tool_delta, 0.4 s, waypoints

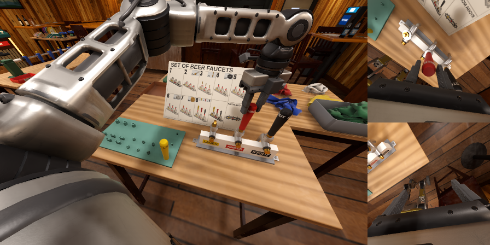R 423 145 35, 0 100 0, 82 0 -57, 110. L 219 235 327, 0 100 0, 97 0 23, 39. Base. Head 34 42. Camera 456, 0 67 74, 100 0 0

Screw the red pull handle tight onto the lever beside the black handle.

R500500500 L500500500500500400500 B500500500 E499500
